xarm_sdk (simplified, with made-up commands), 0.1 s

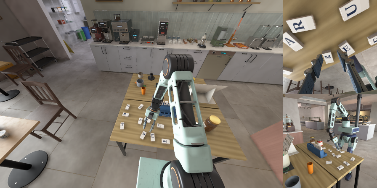R 360 138 61, -38 16 -91, -36 -93 -2, 47. Base. Camera 1 146 822, 70 9 -71, 13 -99 0
arm.set_servo_cartesian([359.5, 137.7, 60.9, -178.9, 24.4, -20.3])
arm.set_gripper_position(290)
base.move(0.0, 0.0, 0.0)

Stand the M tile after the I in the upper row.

arm.set_servo_cartesian([345.5, 153.0, 61.9, -179.9, 30.2, -21.8])
base.move(0.0, -0.2, 0.0)
